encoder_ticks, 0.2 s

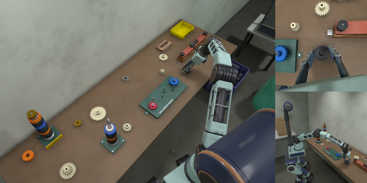R joints 48 59 7 53 17 63 -83, 587 -419 32, 32 19 -93, 51 -86 0, 55. Torso joints 262. Base. Camera -35 397 1071, 49 -33 -80, -55 -84 1
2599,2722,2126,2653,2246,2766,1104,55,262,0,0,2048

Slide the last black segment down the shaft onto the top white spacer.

2598,2712,2126,2657,2245,2769,1106,44,262,0,0,2048
